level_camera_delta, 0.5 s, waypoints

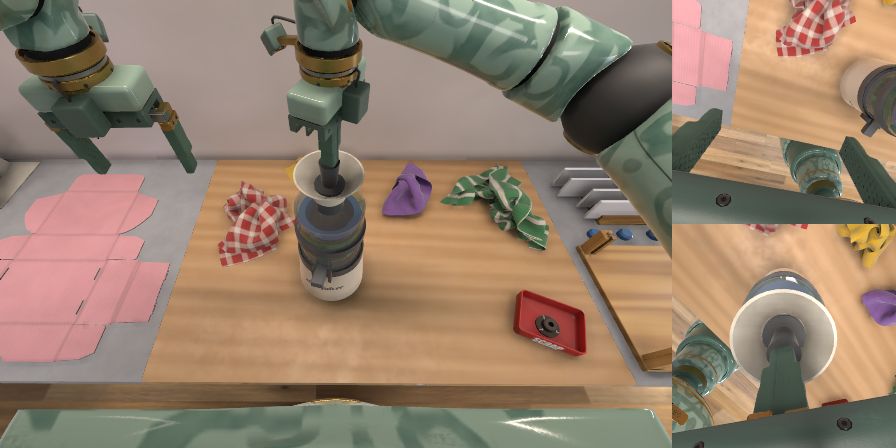R -9 288 326, -1 100 1, 45 0 90, 0. L -260 277 301, 0 100 2, 100 0 1, 110. Base. Head 0 54. Camera 662, 0 81 58, 100 0 0

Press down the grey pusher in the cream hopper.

R500498501499500500501 L500501501500500500500 B500500500
